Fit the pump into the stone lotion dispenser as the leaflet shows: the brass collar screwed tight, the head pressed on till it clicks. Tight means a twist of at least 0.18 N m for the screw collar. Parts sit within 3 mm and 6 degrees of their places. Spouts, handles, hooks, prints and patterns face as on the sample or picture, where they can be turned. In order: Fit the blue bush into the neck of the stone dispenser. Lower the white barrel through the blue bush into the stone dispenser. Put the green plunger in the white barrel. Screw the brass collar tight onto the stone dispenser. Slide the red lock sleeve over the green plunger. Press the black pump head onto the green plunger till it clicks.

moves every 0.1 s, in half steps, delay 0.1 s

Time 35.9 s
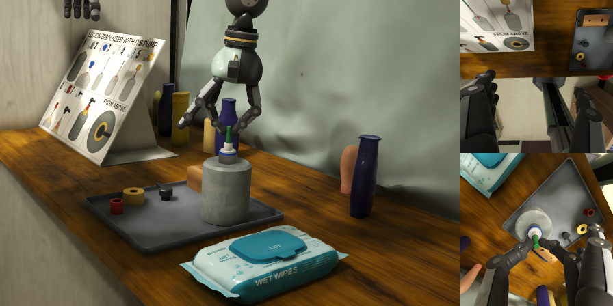C515 R502552482492600500400492503007t500487645i523587641m500511647r477579645e485448417 L420504550501600500550500414126t500576645i523426647m500426647r477426647e348419570

Rt500499500
Rt500495500i500501499m500505500r500502499
Rt500491500i500508494m500509500r500512493
Rt500488500i500509494m500512500r500516491
Rt500488500i500511492m500512500r500516490
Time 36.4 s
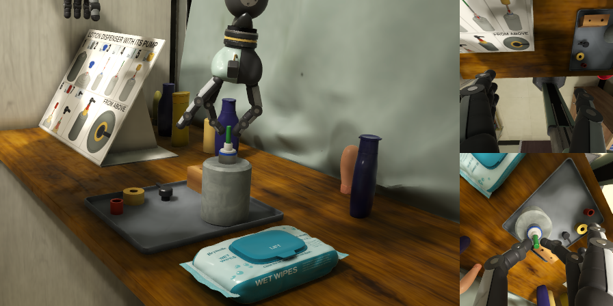C515 R502552482492600500400492503015t500482645i523588640m500516647r477582643e485448417 L420504550501600500550500414126t500576645i523426647m500426647r477426647e348419571

Rt500487500i500509493m500512500r500512491
Rt500487500m500512500r500508493
Rt500491500i500504496m500509500
Rr500503497
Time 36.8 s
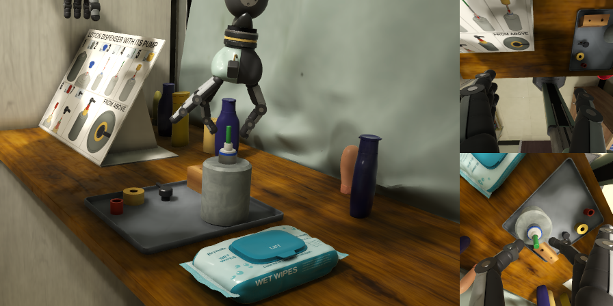C515 R502552482492600500400492503044t500468645i523600632m500530647r477599632e485448417 L420504550501600500550500414126t500576645i523426647m500426647r477426647e348419570

Ri500502498
R498486498i500504496
R498470498i500504496
R484460503
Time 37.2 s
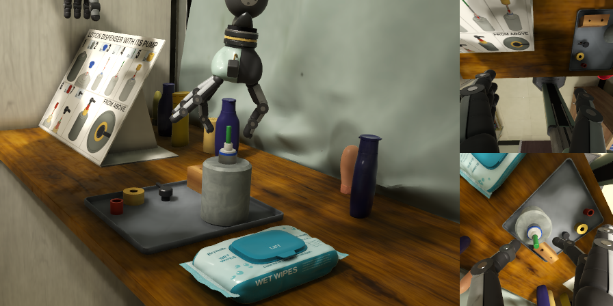C515 R502551482492600500400492503054t500464645i523600632m500535647r477602629e485447417 L420504550501600500550500414126t500576645i523426647m500426647r477426647e348419571

R464460510500496500500
R443480516500486498500e489480516
R425510523500478498500e491492528
R419530525500470498500
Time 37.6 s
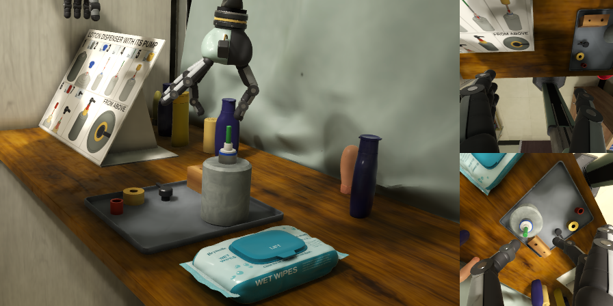C515 R495544484493600500400493499054t500463645i523599632m500535647r477602629e483442417 L420504550501600500550500414126t500576645i523426647m500426647r477426647e348419571

R425540525500468496500
R433542523502466496500
R437544519502466498500
R439546517502466498500
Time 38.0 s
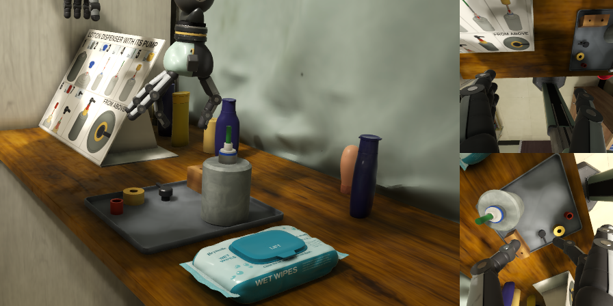C515 R479552490496600498403496475054t500463645i523599632m500535647r477602629e482444425 L420504551501600500550500414126t500576645i523426647m500426647r477426647e348419570

R443548516502466498500
R443552516502466498500
R443556516502466498500
R447562514502470496500e486532553
